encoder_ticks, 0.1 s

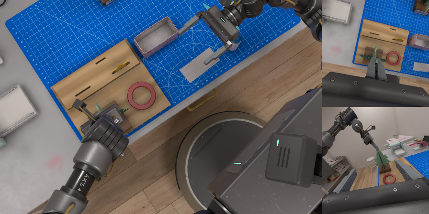R joints 28 38 -15 126 -55 14 -106, 441 -98 266, 13 99 -7, 98 -14 -15, 110. L joints 125 38 -119 129 -63 -3 -15, 498 239 237, 35 -8 -93, -21 -98 0, 4. Torso joints 673. Base. Camera 280 198 1415, 9 -8 -99, -72 -70 -1
2364,2483,1872,3482,1417,2205,842,110,3474,2485,691,3517,1333,2014,1883,4,673,0,0,2048

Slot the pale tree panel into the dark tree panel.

2363,2483,1871,3481,1417,2206,841,110,3469,2482,680,3517,1343,2002,1882,0,673,0,0,2048
